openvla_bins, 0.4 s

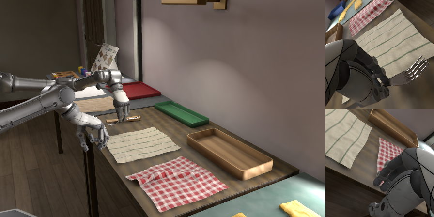R -254 137 1064, -1 94 34, 94 -11 33, 32, tips 15 27 135, 25 75 135, 6 74 135, -11 44 71. L -215 55 1510, 2 95 30, -54 -25 80, 4, tips 17 -40 134, 26 -60 135, 6 -60 135, -11 -45 64. Base. Camera 626, 1 -94 -34

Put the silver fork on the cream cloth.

128 128 128 128 128 128 78 128 128 128 128 128 128 128 128 128 128 128 128 128 122 125 128 128 128 0 128 128 128 128 128 128 128 128 128 128 127 127 128 128 128
